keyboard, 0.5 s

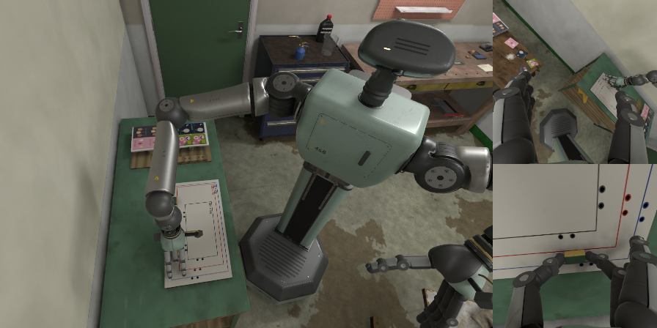R -158 972 356, 0 100 -4, 18 -4 -98, 29, tips 0 -24 144, 23 87 141, 0 23 146, -23 87 141. L 353 537 120, -62 73 -28, -70 -36 62, 126, tips 0 76 145, 23 -74 147, 0 -74 147, -23 -74 147. Base. Camera 1848, 8 78 62, 100 -10 0

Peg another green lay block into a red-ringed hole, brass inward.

R> r15 w1 z16 thumb 0 -11 1 index 0 8 -6 middle 0 9 1 ring 0 8 -6
